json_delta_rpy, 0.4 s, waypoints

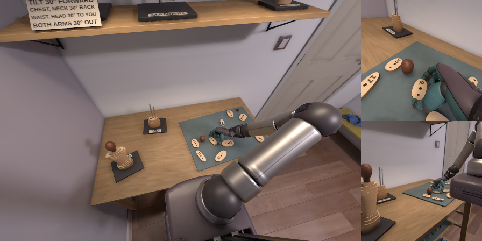R 408 -171 24, -16 43 -89, 94 34 0, 35, tips 16 13 125, 15 81 125, 6 43 69, -10 40 62, -21 40 56. Base. Camera 15 136 806, 61 -13 -78, -21 -98 0

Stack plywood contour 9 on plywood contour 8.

{"arm": {"position": {"x": -0.1, "y": 0.0, "z": 26.1}, "rotation": {"roll": -0.1, "pitch": 0.2, "yaw": 0.4}, "grip": 0.20, "thumb": {"thumb_x": 0.2, "thumb_y": 18.6, "thumb_z": -2.2}, "index": {"index_x": 1.4, "index_y": -17.7, "index_z": -2.0}, "middle": {"middle_x": 0.0, "middle_y": 0.0, "middle_z": -4.7}, "ring": {"ring_x": 0.1, "ring_y": 1.0, "ring_z": -4.6}, "little": {"little_x": 0.4, "little_y": 0.8, "little_z": -3.5}}, "base": {"forward": 0.4, "left": 0.1, "turn_left": 0.0}}
